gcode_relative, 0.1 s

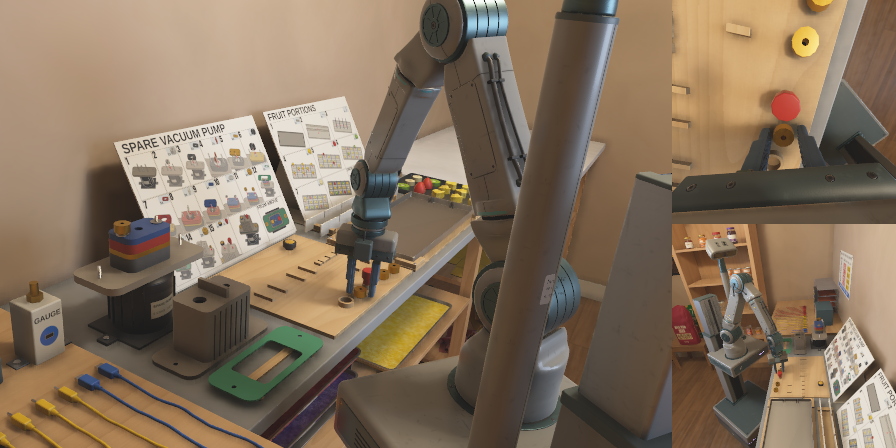R 438 33 27, 0 0 -100, -64 -77 -1, 32. Base. Camera -482 594 563, 82 -44 -35, -44 -89 9

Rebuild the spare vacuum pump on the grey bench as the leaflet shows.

G91 G1 X0.0 Y0.0 Z0.0 A0.0 B0.0 C0.0 S0.1
